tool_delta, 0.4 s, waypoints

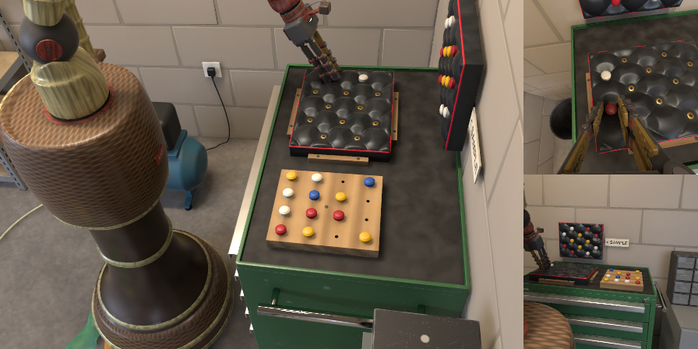R 91 858 1130, 47 87 -15, -31 0 -95, 30. Camera 899, -8 74 67, 99 11 0

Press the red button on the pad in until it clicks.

R517497489501500500485
